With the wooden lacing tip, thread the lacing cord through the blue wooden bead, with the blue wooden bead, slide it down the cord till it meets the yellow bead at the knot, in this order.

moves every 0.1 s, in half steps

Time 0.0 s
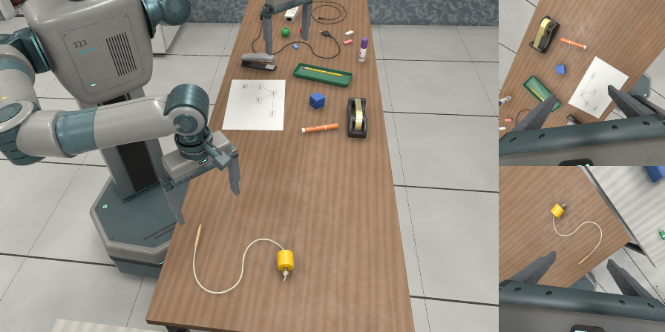C546 R465666386500600500417500445128e382613393 L518654532500600500417500445128e495571613

R496498500 L498498500
B503500500
B512501500
L498498500 B525503500
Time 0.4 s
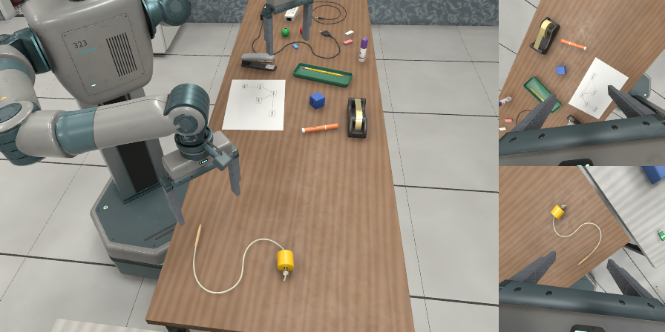C546 R466665384500600500417500445128e383613392 L519654530500600500417500445128e496571611

B537505501
B546505501
B552506501
R496496502 B555506500
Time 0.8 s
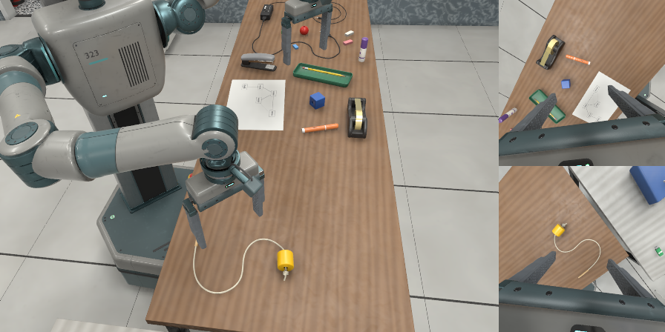C546 R480666369500600500417500445128e395613378 L532654515500600500417500445128e508571598

B554506500
B550505501
B543505501
B534504501
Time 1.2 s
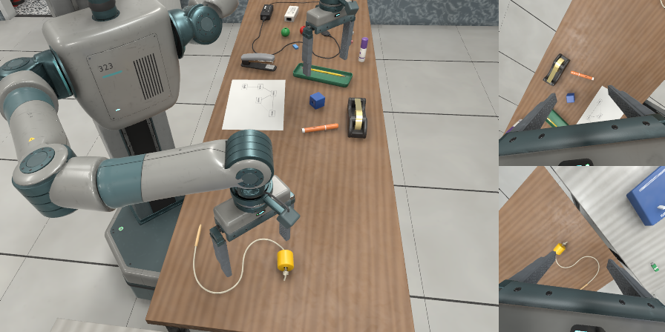C546 R493666354499600500417500445128e408613362 L545654500500600500417500445128e520571583

B522502500
hold
hold
hold
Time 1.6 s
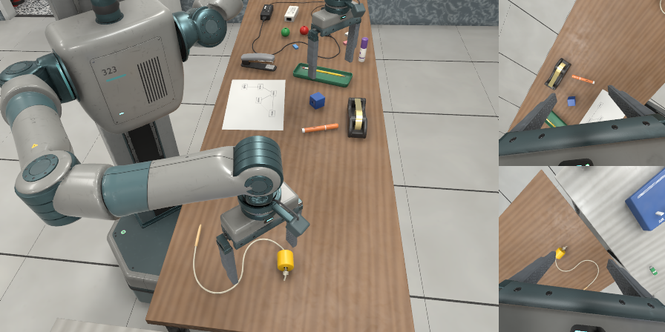C546 R495666351500600500417500445128e411613358 L547654498500600500417500445128e523571579

hold
hold
hold
hold
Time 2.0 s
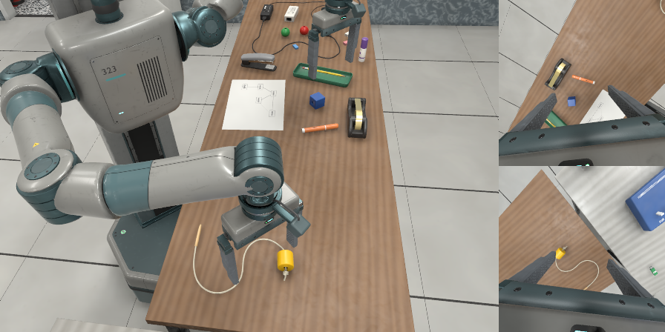C546 R495666351500600500417500445128e411613358 L547654497500600500417500445128e524571578

hold
hold
hold
hold
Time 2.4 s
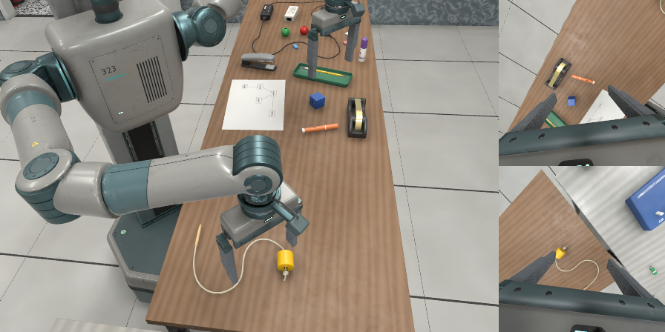C546 R495666351500600500417500445128e411613358 L547654498500600500417500445128e524571578

R488504510500504500460 L498506508496510498460
R474508520500508500460 L496516518494522496460
R454518538500516500460 L494532534488538494460
R436526554500522500460 L494544546482552492500
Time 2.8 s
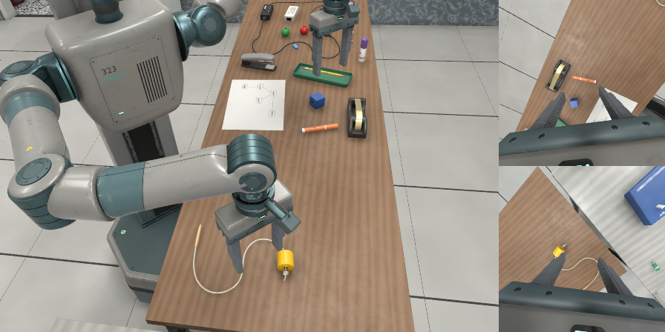C546 R491668354500600500414500449065e408614356 L547657500501600496411499455070e523574582

R422536564500526500460 L494556556478562492500
R414540572500528500486 L494562562476566492500
R410542576502528500500 L492566568476568494500
R408544578502530500500 L492566572474570496500
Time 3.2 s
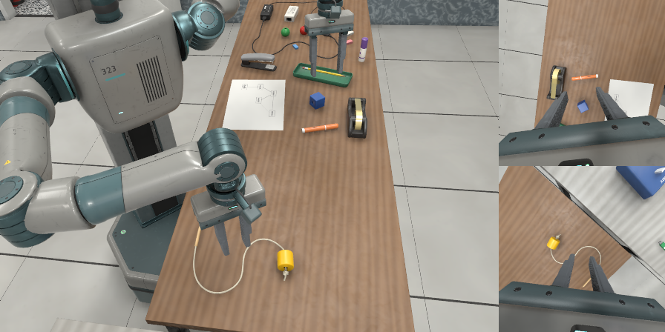C546 R479674365500600499408500462036e397618351 L546667510501598483401499488070e513584597

R408546578502530500500 L492562576474570498500
R408546576502530500500 L492558578474570500500
R408548576502530500500 L492552582476570502500
R410552576502528500500 L492550582476570506500
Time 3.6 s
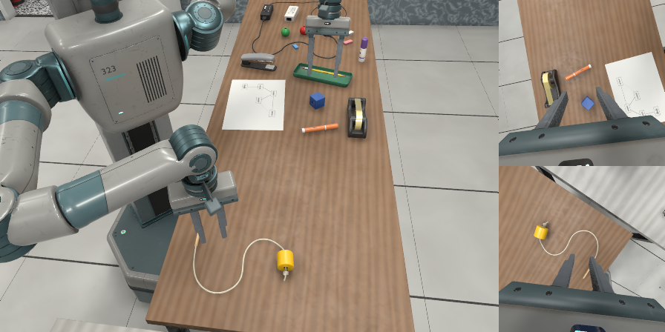C546 R465681376501600499403500477036e387623347 L545676522492595470403499525070e501593607

R412560572502528502500 L492556576476570508500
R418568570502528502500 L492566566478570510500
R430580558502530502500 L492576548478570512500
R444590546502530500500 L494584530480570514500
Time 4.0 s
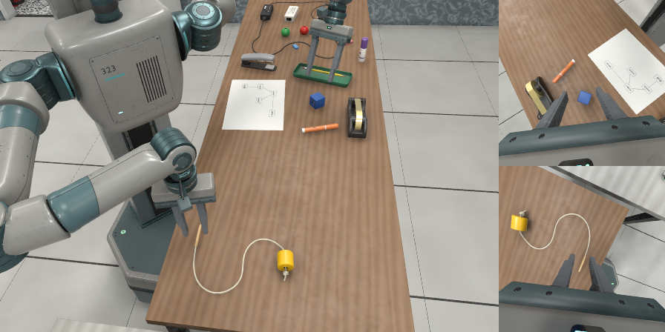C546 R453692386500600499400500492036e380630345 L544686531474590464419500558070e500604611

R464594530502530500500 L496582516482570516500
R478590518502528500500 L496574508484568516500
R490572508502524500500 L496556504488558516500
R494552504500518500500 L496540502490546512500
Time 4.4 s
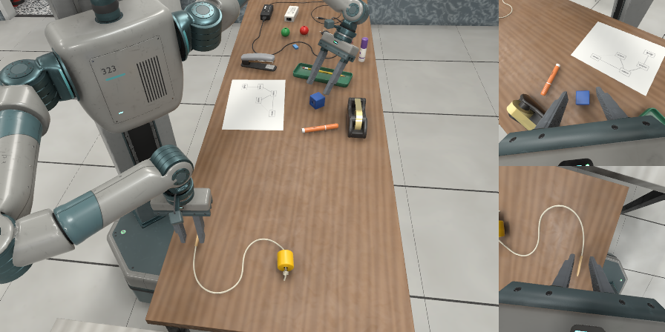C546 R450705389500600500400500506036e377639345 L544698533455584469443500582070e512612606

R496530502500512500500 L496522502494530508500
L498510500
hold
R498500500
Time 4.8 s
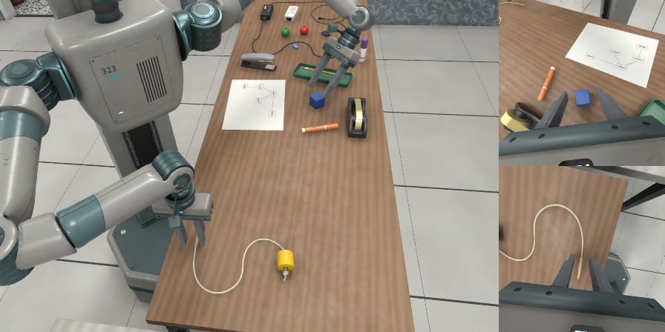C546 R450708389500600500401500510036e377642345 L544700533449582472452500588070e517614603

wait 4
R496498500 L496496502
hold
hold
L496496500
